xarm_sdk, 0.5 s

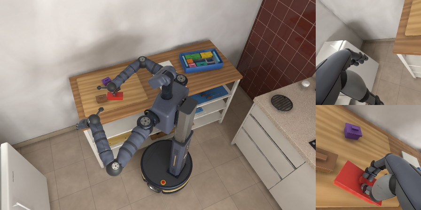R 541 7 137, 0 0 -100, 56 -83 0, 10, tips 15 36 123, 24 61 124, 7 61 124, -10 40 59, -21 40 54. L 418 414 242, 0 0 -100, -99 -15 0, 96, tips 15 12 123, 21 -106 124, 4 -106 125, -13 -107 122, -28 -104 102. Base. Camera -410 842 1572, 32 -52 -79, -84 -54 1
right.set_servo_cartesian([540.8, 6.9, 136.8, -179.9, 0.0, 34.0])
right.set_gripper_position(92)
right.move_thumb(15.1, 35.7, 123.4)
right.move_index(23.6, 61.0, 124.5)
right.move_middle(6.9, 61.1, 124.3)
right.move_ring(-9.7, 39.9, 59.4)
right.move_little(-21.2, 39.8, 53.6)
left.set_servo_cartesian([418.2, 414.4, 242.2, -179.9, 0.1, -81.4])
left.set_gripper_position(850)
left.move_thumb(15.0, 12.0, 123.1)
left.move_index(21.1, -105.7, 124.2)
left.move_middle(4.0, -106.2, 125.3)
left.move_ring(-12.6, -106.9, 121.5)
left.move_little(-28.2, -104.4, 102.2)
base.move(0.0, 0.0, 0.0)

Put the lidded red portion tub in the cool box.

right.set_servo_cartesian([503.6, -107.6, 147.8, -180.0, -0.1, 35.4])
right.set_gripper_position(0)
right.move_thumb(18.0, 59.7, 113.3)
right.move_index(21.6, 48.5, 119.7)
right.move_middle(5.9, 49.4, 118.5)
right.move_ring(-9.7, 41.0, 57.1)
right.move_little(-21.2, 40.6, 52.2)
left.set_servo_cartesian([418.2, 413.9, 242.4, -179.8, 0.1, -81.4])
